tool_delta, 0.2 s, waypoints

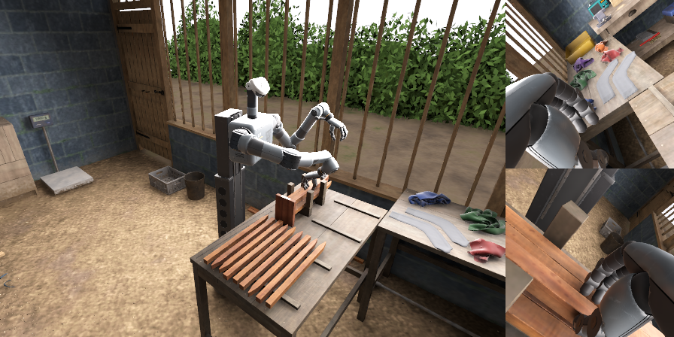R 347 889 1534, -4 100 7, -78 -7 62, 24, tips 17 27 123, 25 67 124, 6 67 124, -14 66 121. L 553 646 1762, 15 98 -12, -77 20 60, 32, tips 17 -23 123, 26 -71 125, 6 -71 124, -15 -72 121. Base. Camera 1815, 0 44 90, 100 0 0

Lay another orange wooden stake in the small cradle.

R500502504482500500504t500499499i500503500m500503500r500503500 L500500500500500500501t500500500i500500500m500500500r500500500 B500500500
